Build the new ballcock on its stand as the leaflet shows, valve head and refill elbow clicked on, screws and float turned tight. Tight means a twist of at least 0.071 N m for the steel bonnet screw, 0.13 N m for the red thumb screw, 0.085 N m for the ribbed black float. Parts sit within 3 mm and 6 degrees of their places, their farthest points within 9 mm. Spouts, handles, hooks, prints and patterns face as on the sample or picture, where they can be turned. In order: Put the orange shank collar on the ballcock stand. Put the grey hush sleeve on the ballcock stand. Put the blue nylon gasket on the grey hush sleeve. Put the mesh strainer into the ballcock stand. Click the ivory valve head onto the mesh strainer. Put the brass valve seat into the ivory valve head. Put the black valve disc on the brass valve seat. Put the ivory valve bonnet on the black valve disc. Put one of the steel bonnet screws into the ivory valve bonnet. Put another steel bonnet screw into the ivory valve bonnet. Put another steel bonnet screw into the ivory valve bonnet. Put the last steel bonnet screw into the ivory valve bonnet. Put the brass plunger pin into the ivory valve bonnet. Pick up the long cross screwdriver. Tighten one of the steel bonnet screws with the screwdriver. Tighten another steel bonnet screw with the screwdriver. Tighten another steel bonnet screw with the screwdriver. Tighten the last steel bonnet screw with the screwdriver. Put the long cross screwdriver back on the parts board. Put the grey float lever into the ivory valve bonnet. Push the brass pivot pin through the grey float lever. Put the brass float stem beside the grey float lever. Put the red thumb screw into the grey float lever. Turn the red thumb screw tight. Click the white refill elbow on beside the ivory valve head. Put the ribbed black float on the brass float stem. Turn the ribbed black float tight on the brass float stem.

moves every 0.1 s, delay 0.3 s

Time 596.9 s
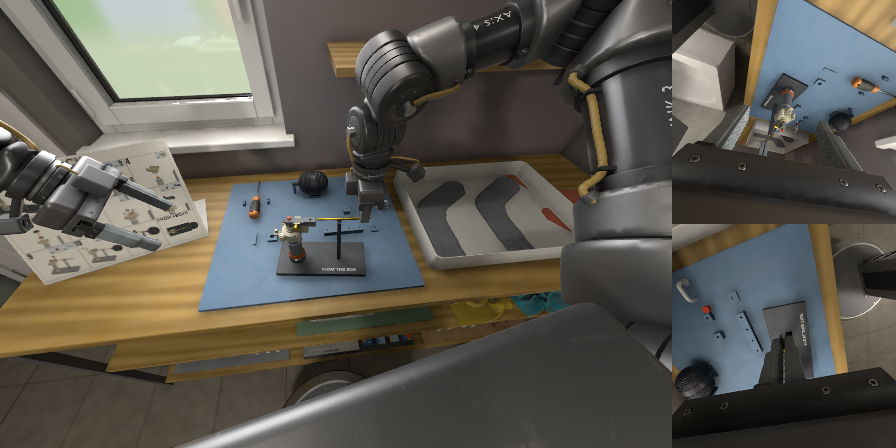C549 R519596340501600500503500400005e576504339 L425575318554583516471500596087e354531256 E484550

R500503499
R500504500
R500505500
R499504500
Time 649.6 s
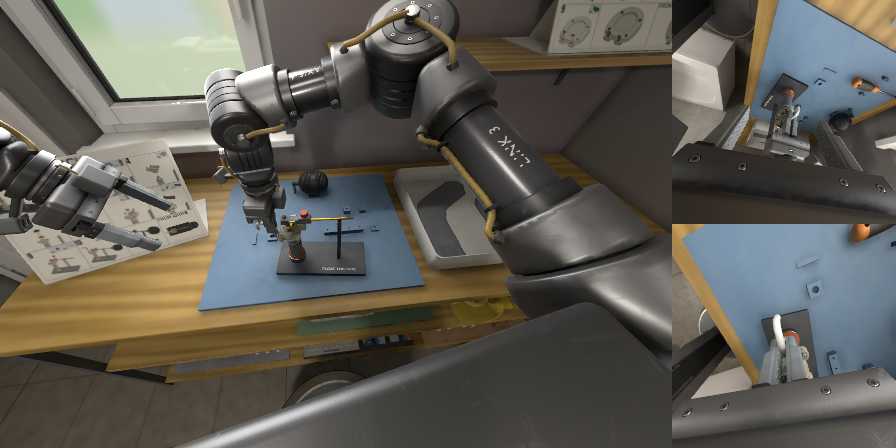C549 R463605340496600500501500600007e525519338 L425575318554583516471500596087e354530256 E484550

hold
R502506501500500498500
R502508501500499496500
R501510501501499494500
R501512500501499493500
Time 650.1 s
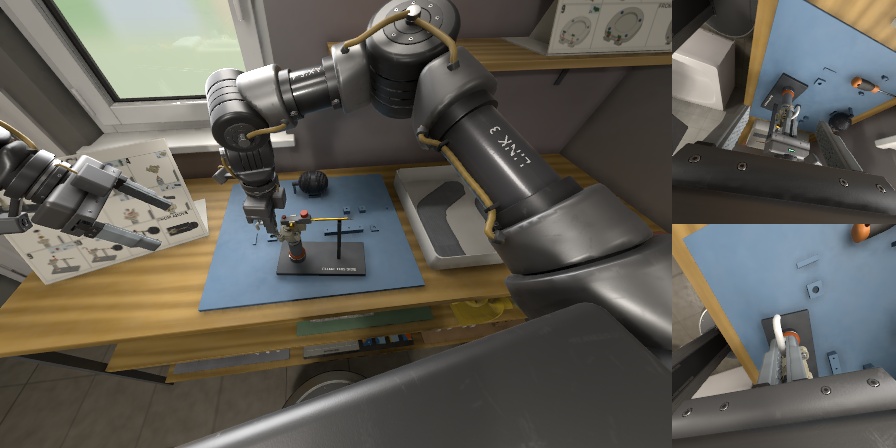C549 R463605340496600500501500600007e525519338 L425575318554583516471500596087e354530256 E484550

R501512501501499494500
R502512501
R502513501
R502513501499500500500
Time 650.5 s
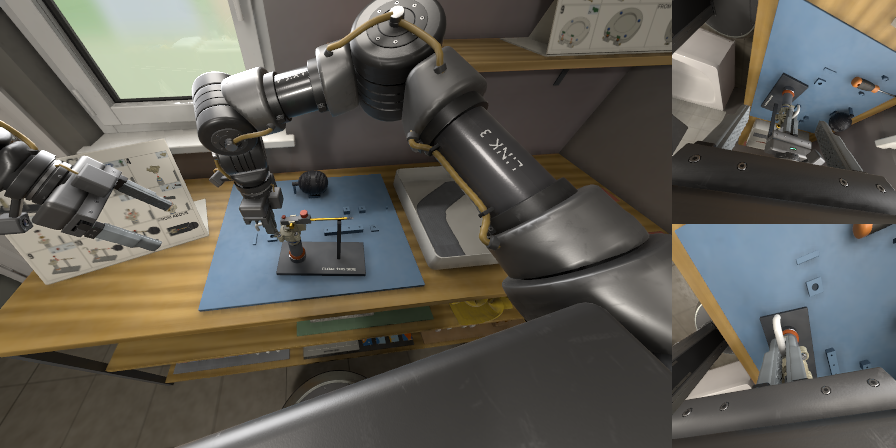C549 R463606341503600501500499600007e520518335 L425575318553583516471500596087e354531257 E484550

hold
hold
hold
hold
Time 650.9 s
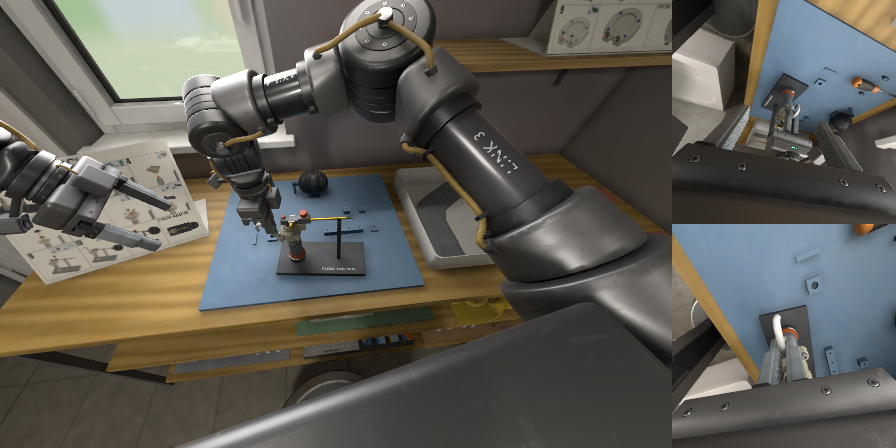C549 R463606341505600502499498600007e517518334 L425575318553583516471500596087e353531257 E484550

R501501501
R502502501e501496499
hold
hold
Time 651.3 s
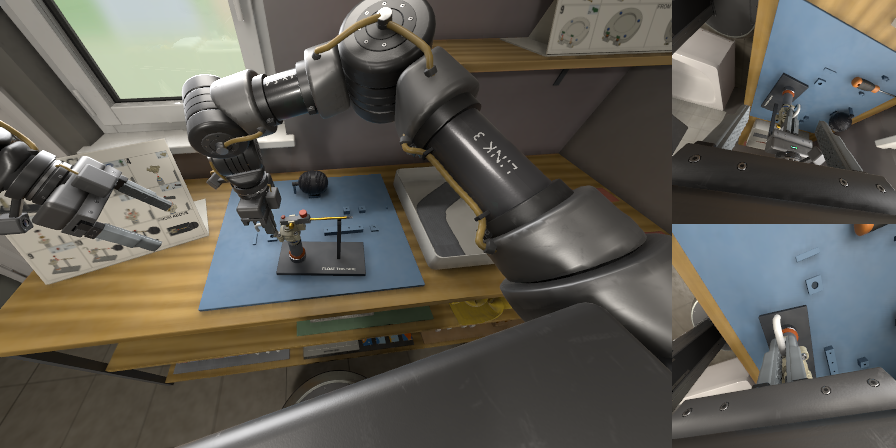C549 R463606341505600502500498600007e517518334 L425575318554583516471500596087e354531257 E484550

hold
hold
hold
R501504501
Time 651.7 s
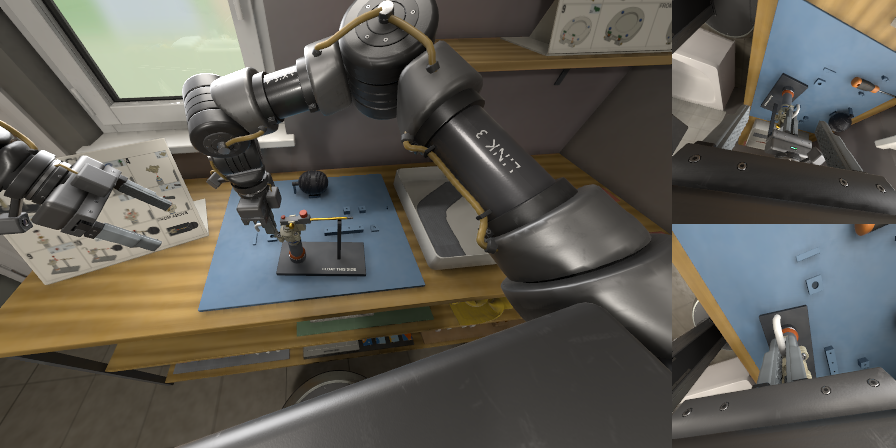C549 R463606340505600501499499600007e518517333 L425575318554583516471500596087e354531256 E484550

R502507501
R502509501
R503512501
R503515501
R504517501
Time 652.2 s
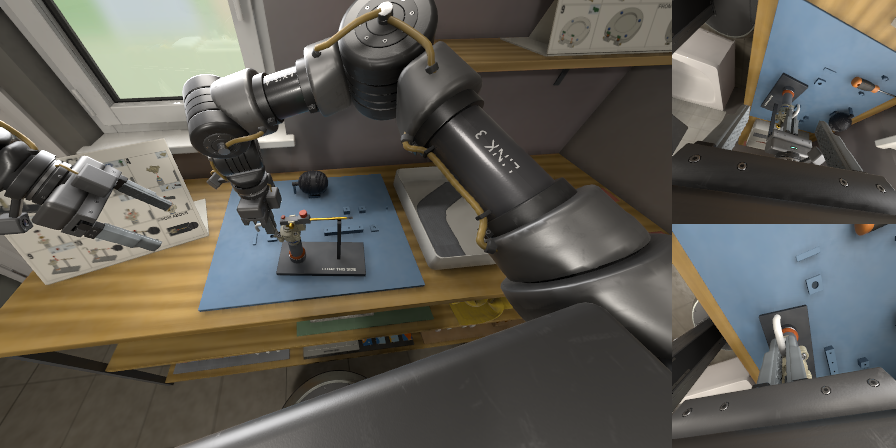C549 R463606341505600501499499600007e517517333 L425575318554583516471500596087e354531257 E484550

R504517501
R504517501
R504518501
hold
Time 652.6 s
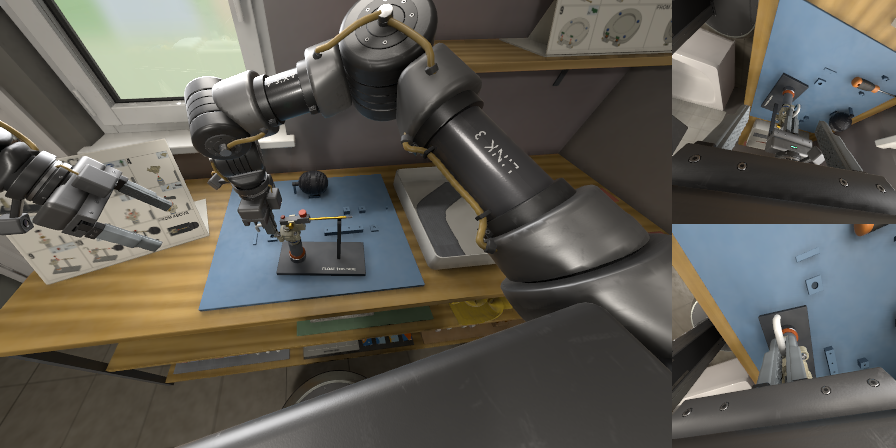C549 R463606341505600502499498600007e518518334 L425575318554583516471500596087e354531257 E484550

hold
hold
R501502502
R502502502
hold
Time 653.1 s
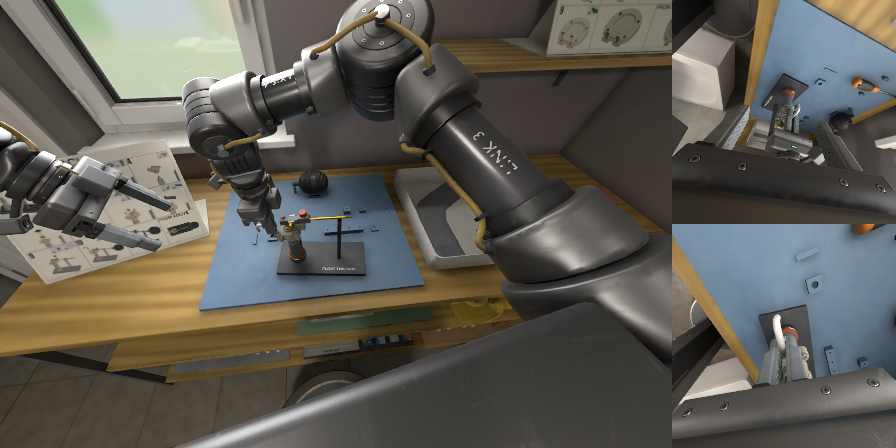C549 R463606341506600502499498600007e517518334 L425575318554583516471500596087e354531257 E484550

hold
hold
hold
hold
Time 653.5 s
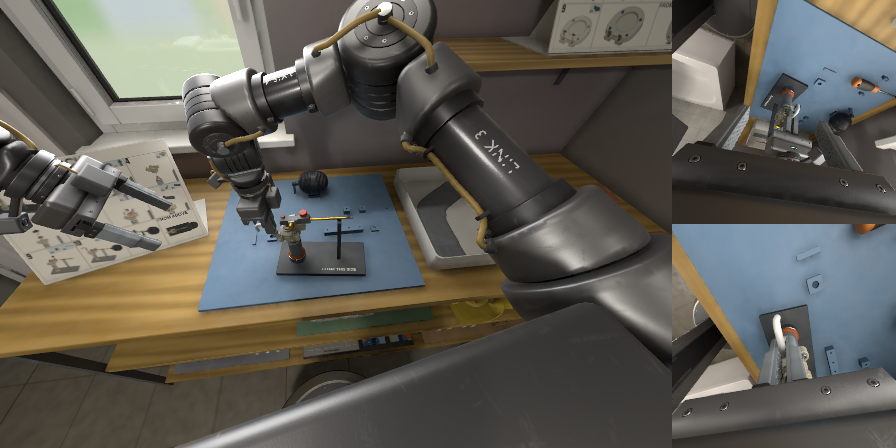C549 R463606340506600501500499600007e518517333 L425575318554583516471500596087e354530256 E484550

R503502501500500503500
R504501501500500505500
R504500501500500507500
R504500501500500507500
R504500501500500506500
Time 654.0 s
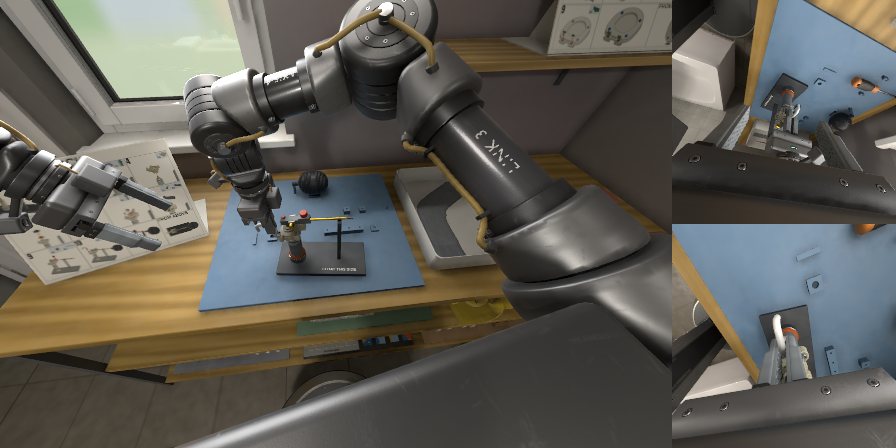C549 R463606340505600501500499600007e519517334 L425575318554583516471500596087e354531256 E484550

R504500501500500506500
R504499501500500506500
R504499501500500506500
R503500501500500504500
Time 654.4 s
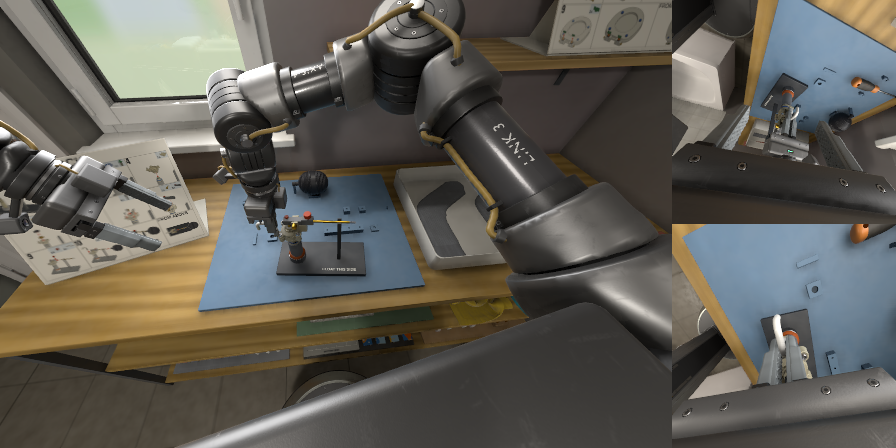C549 R464605340495600501500499600007e526517338 L425575318554583516471500596087e354531256 E484550

hold
hold
R500500500500500500500
hold
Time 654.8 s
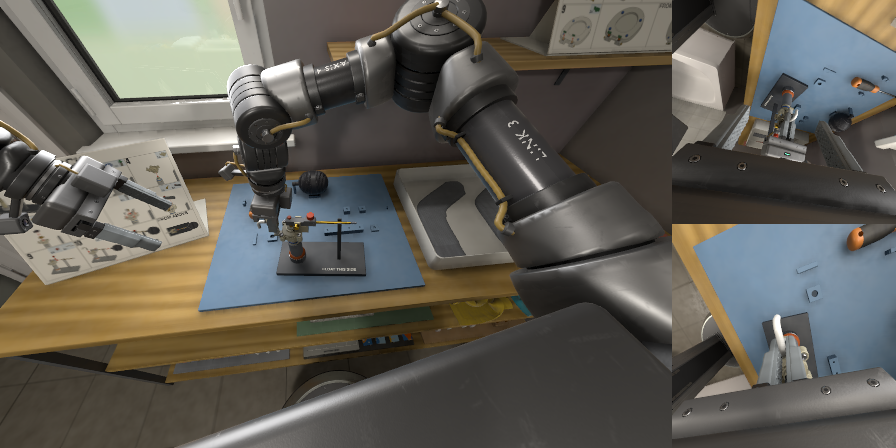C549 R464604340487599501500499600007e533518341 L425575318554583516471500596087e354531256 E484550

hold
hold
hold
R500500500
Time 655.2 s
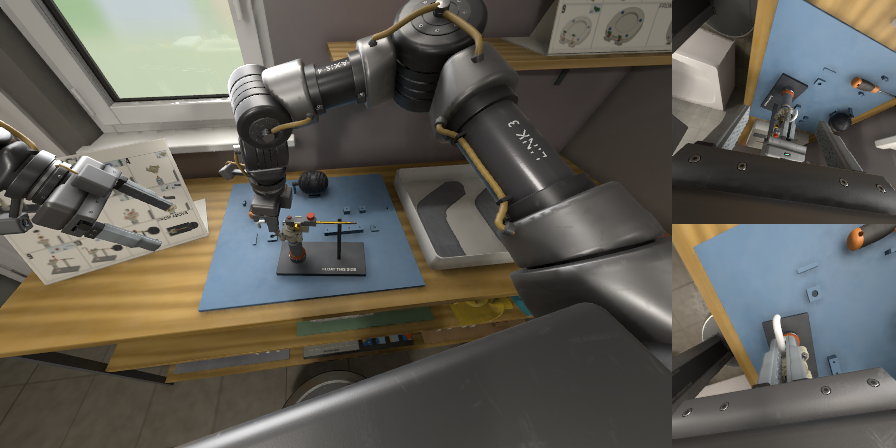C549 R464604340487599500500500600007e533518341 L425575318554583516471500596087e354531256 E484550

hold
hold
R500500500500500500510
R500500500500500500509
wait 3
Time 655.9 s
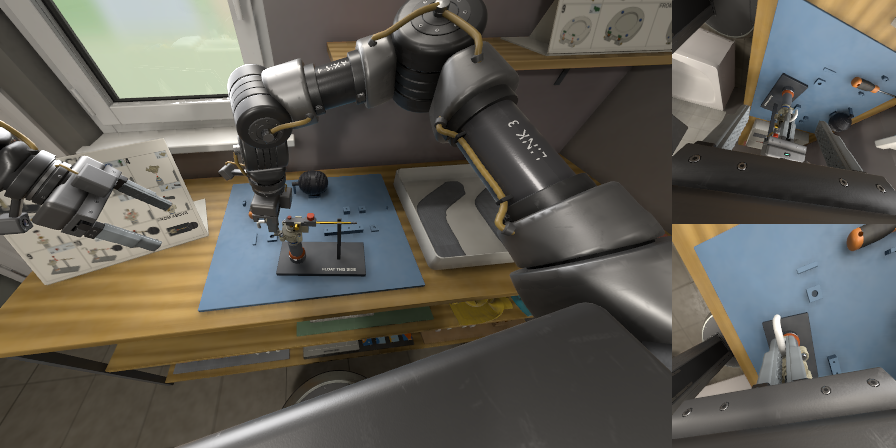C549 R464604340487599500500500600007e533518341 L425575318554583516471500596087e354531256 E484550

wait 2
R500499500500500500540
R501493500500500500540
R501486501500500500540
R502480501500500500540
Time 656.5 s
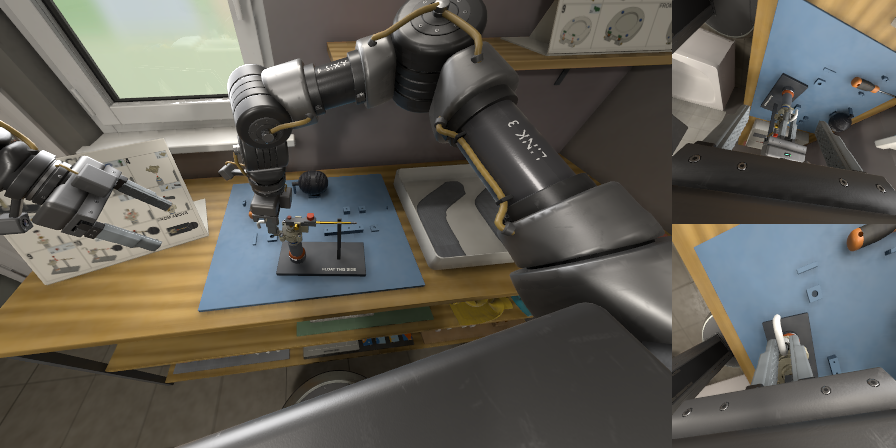C549 R464604340487599500500500600016e533518341 L425575318554583516471500596087e354531256 E484550

R502478503501500500540
R504478516503499499540
R508482532506499499533
R510488547508499498500
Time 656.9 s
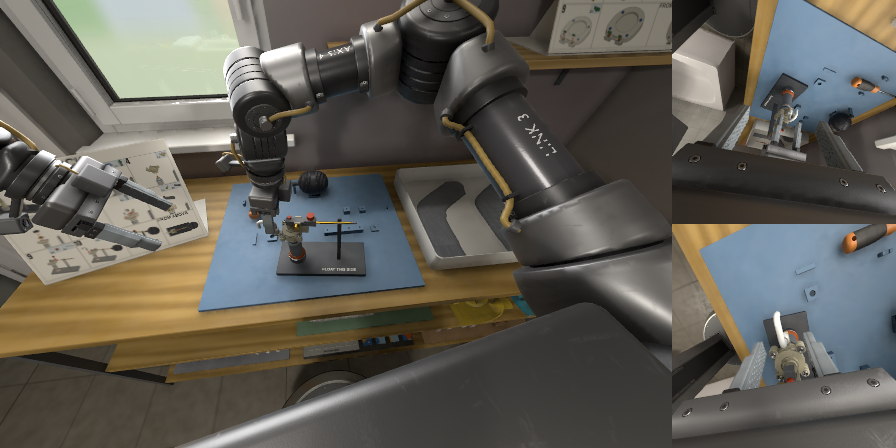C549 R465597341487599501500499600065e534513339 L425575318554583516471500596087e354531256 E484550

R512496554509498498500
R511503556510498498500
R512509556511498498500
R512515554511498497500
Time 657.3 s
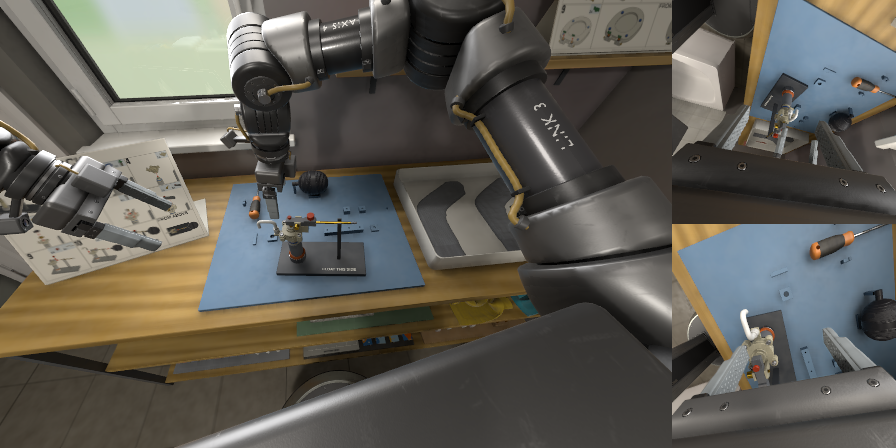C549 R468592355489599509498491600098e535510338 L425575318554583516471500596087e354531256 E484550

R514520554510498497500
R514524551510499498500
R515526549510499498500
R517528548511498498500
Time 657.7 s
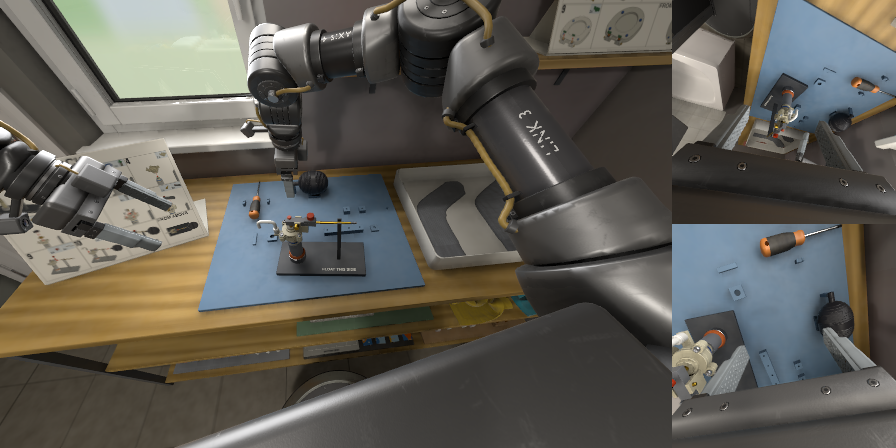C549 R474597381492597524494475597098e534514340 L425575318553583516471500596087e354531256 E484550

R516528546510498498500
R513528539508499498500
R508526529506499499500
R503516515504499499500
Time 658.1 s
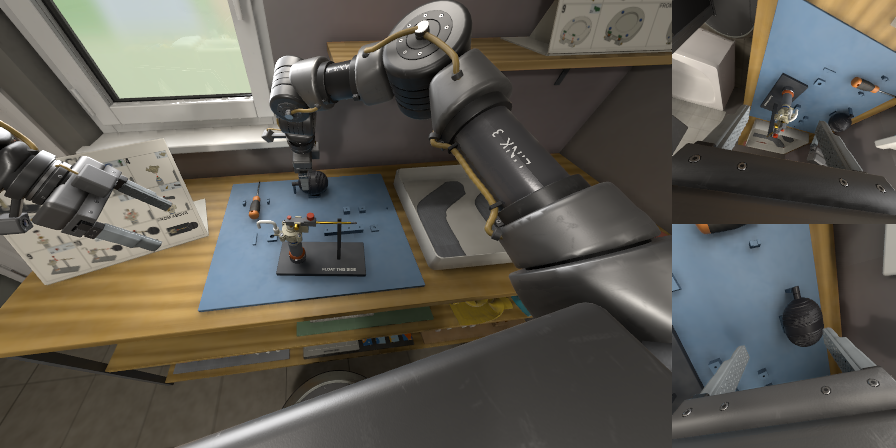C549 R480608401494593537491463592098e533524343 L425575318553583516471500596087e354531256 E484550

R501506505
hold
hold
hold
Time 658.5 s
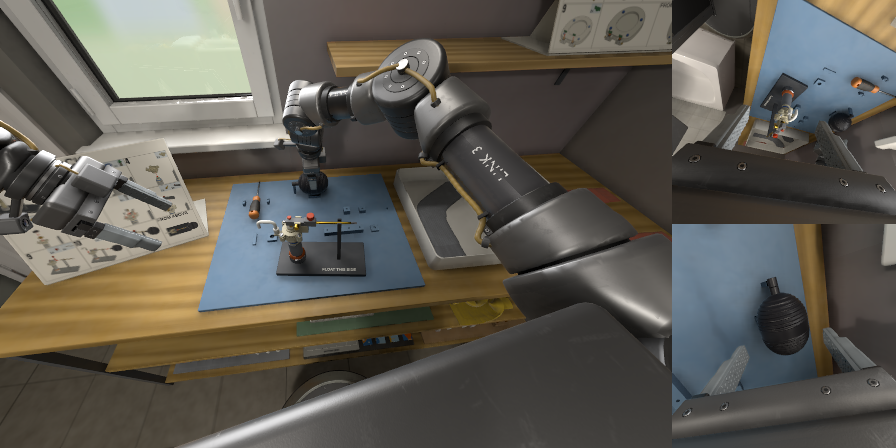C549 R482614409495591542489458590098e531530344 L425575318554583516471500596087e354531256 E484550

hold
R500510504500500501500
R499519509500499502500e500520504
R499527512e498530504
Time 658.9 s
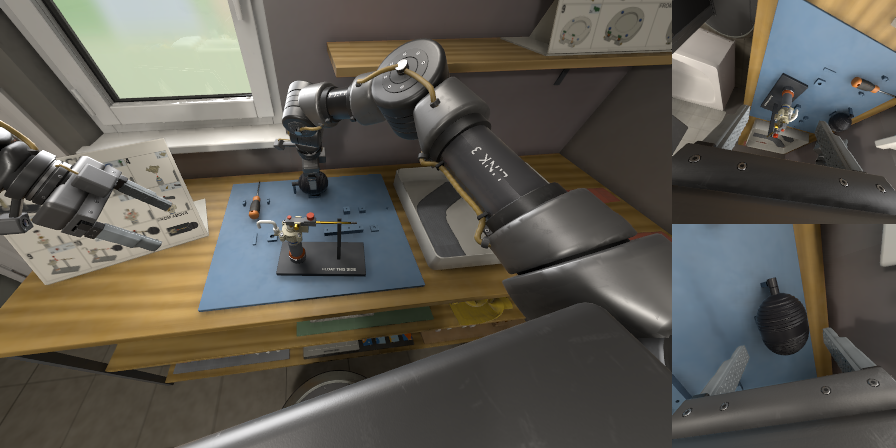C549 R482614409495590542490457590098e531530344 L425575318554583516471500596087e354531256 E484550

R499527513500499501500
R499525511
R498520509500499500500
R498515507
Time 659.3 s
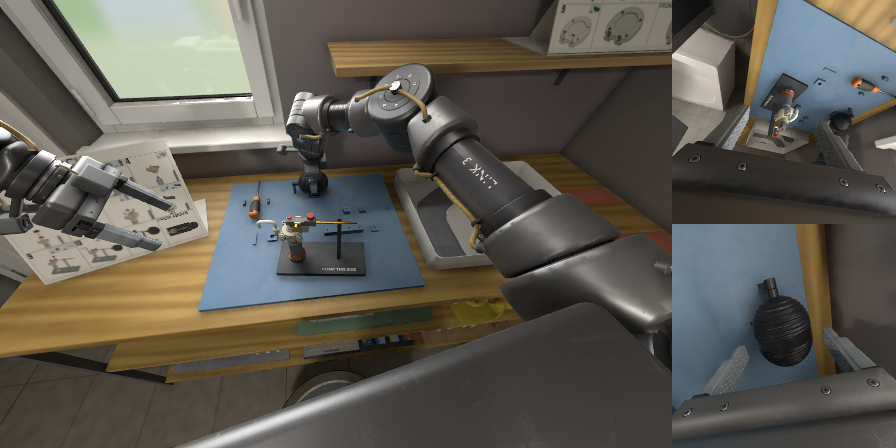C549 R482622412493591542489458590098e531537345 L425575318553583516471500596087e354531256 E484550

R499510505
hold
R500502501
R500500500
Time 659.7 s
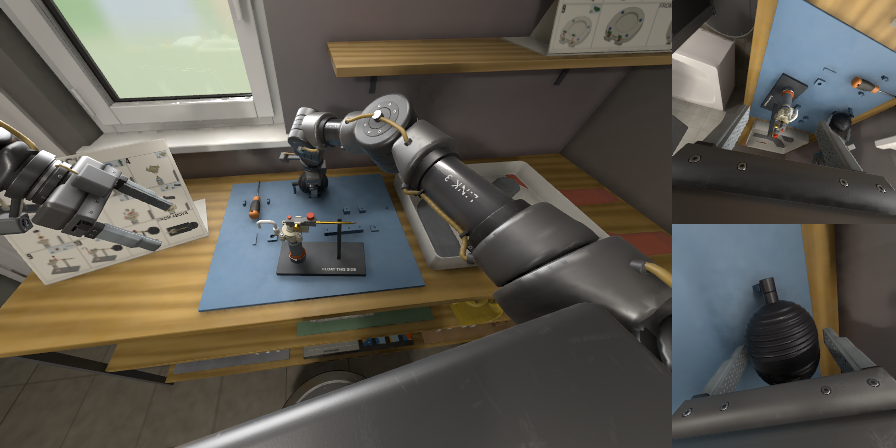C549 R481631416493591542489458590098e526548344 L425575318554583516471500596087e354531256 E484550

hold
hold
hold
hold
R501500500
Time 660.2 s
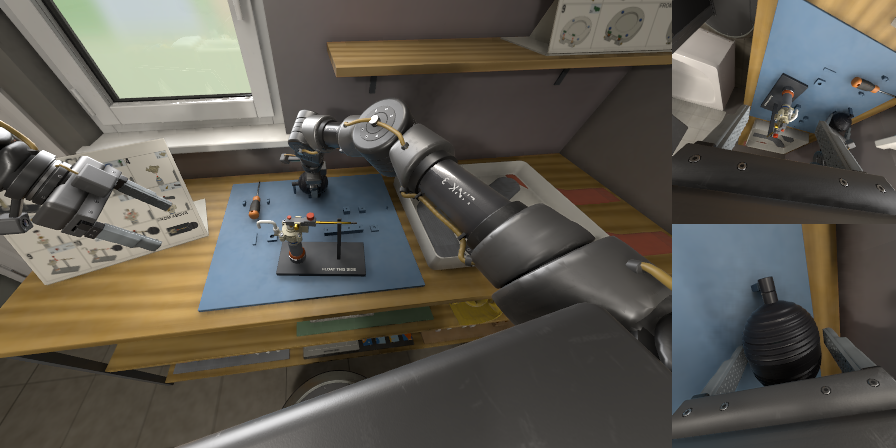C549 R481631416493591542489458590098e526548344 L425575318554583516471500596087e354531256 E484550

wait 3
R500500500500500500496
hold
R500500499500500500496
hold
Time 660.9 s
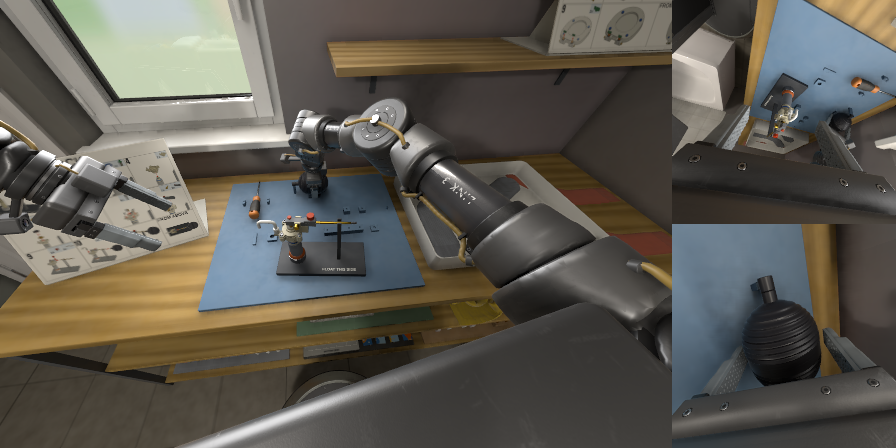C549 R481631417493591542489458590098e526548344 L425575318554583516471500596087e354531256 E484550

R501500500500500500496
hold
R500500500500500500496
hold
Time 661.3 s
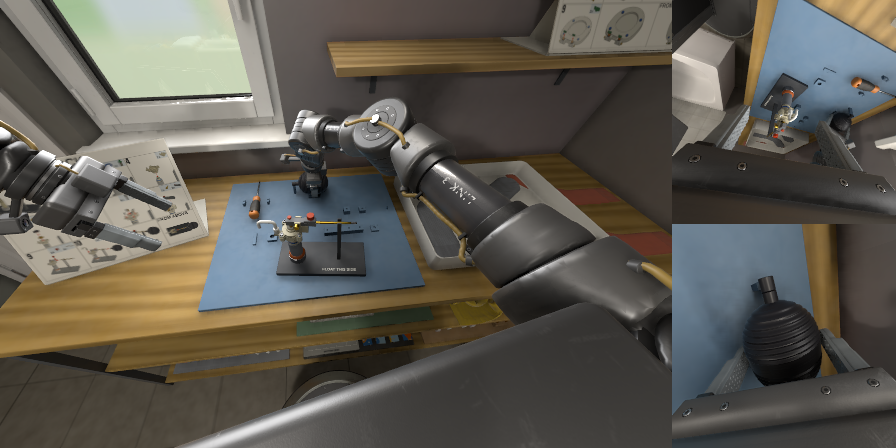C549 R481631416493591542489458590087e526548344 L425575318554583516471500596087e354531256 E484550

R500500500500500500496
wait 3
R500489500 L513500504500501502460
R502479498 L528501508500503504460
R512477486499501500500 L541501512500504505460
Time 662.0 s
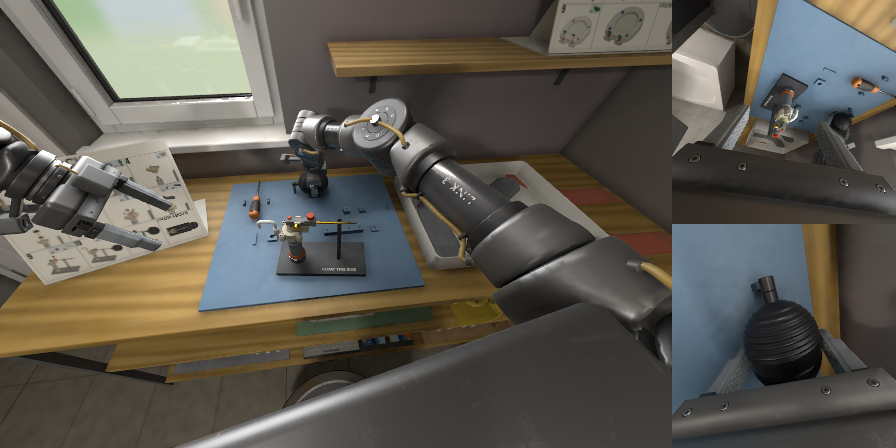C549 R481631416493591542489458590086e526548344 L425575318554583516471500596087e354531256 E484550

R524483472497502500500e542471512 L547502514500504506460
R531486461496502500500 L551502514500505506500
R534490455495502500500 L551503514499505506500
R535492452495502500500 L550505514499505506500e545485543
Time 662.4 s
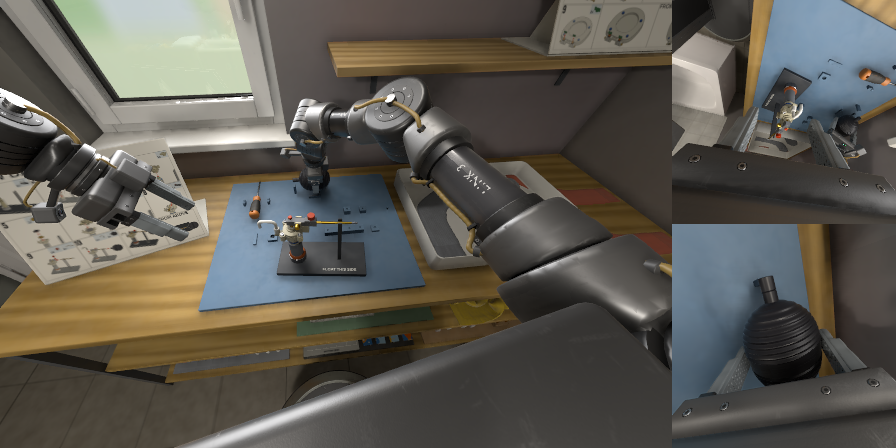C549 R484624413494591541489458590086e531541345 L437576322550586514475499597058e359528266 E484550

R535491452495502499500 L549506514500505506500
R536490452494502499500 L549507514500506506500
R536489452494503499500 L549509514499506506500
R536488453495503500500 L549512514499505506500
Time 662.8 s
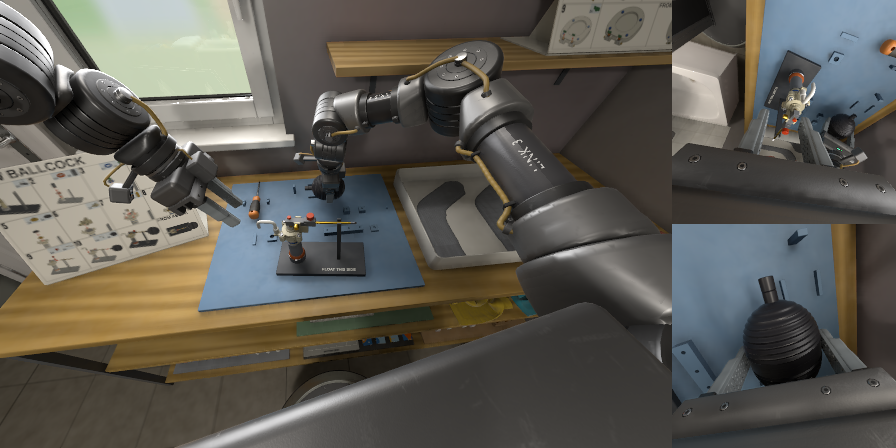C549 R498620394494593536492463593086e551531349 L458578328542590509483498598040e375523285 E484550

R535487454495502499500 L548514514500505506500
R535485453494502499500 L547517513499505506500
R534483453494503499500e531481490 L545520513499505506500
R535481454495503499500e530478487 L539527511499505505500
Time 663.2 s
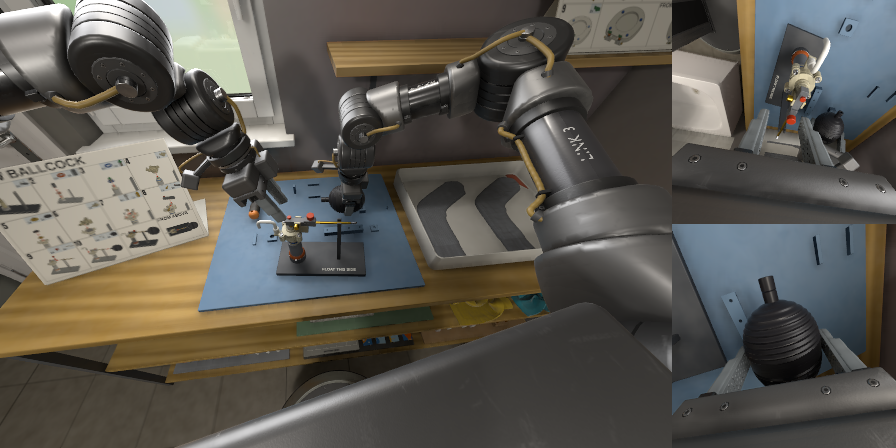C549 R512615375496595530495469595086e568525348 L478582334535594505491499600040e397519299 E484550

R534480455495503499500e529478485 L532531509500505504500
R533480456495502499500e527472481 L521530505500503503500
R530480458495502499500e523471480 L511524502
R517484468496502499500 L503514499
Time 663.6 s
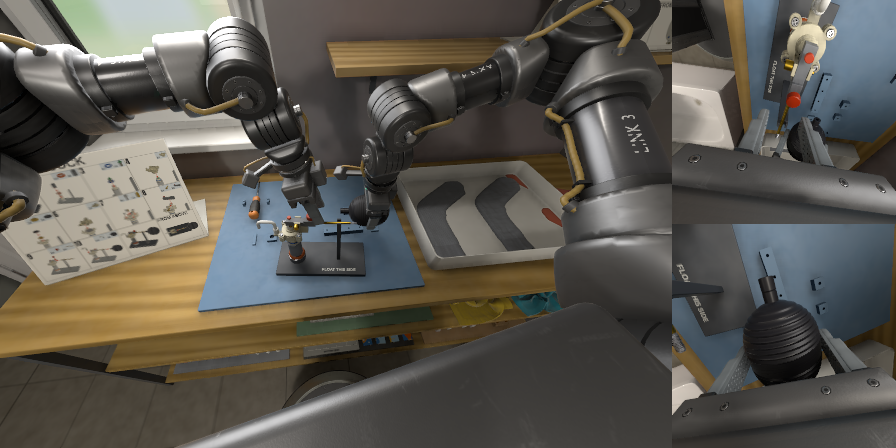C549 R526608357497597524498476597086e581517345 L495592339527596500499500600040e420520309 E484550

R505490479497502499500
R499495490498501499500
R498498496
hold
